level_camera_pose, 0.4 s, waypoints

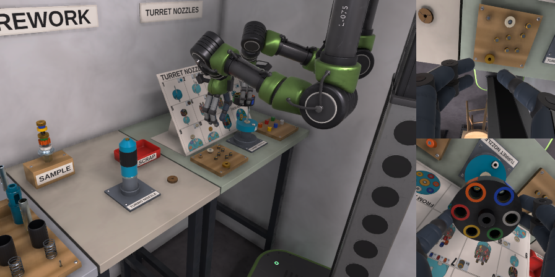R 156 413 1151, 0 100 0, 0 0 -100, 74, tips 0 -46 145, 12 46 147, -12 45 147. L 55 420 949, 0 100 0, 61 0 79, 28, tips 0 23 145, 12 -22 146, -12 -22 147. Base. Camera 602, 3 46 89, 100 -6 0
R539603538500600500500500400074t500500500i500500500m500500500 L514605487500600500561500579028t500500500i500500500m500500500 B500500500

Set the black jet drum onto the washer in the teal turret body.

R545607538500600500500500400060t500514499i500486499m500488499 L514605487500600500561500579027m500499500
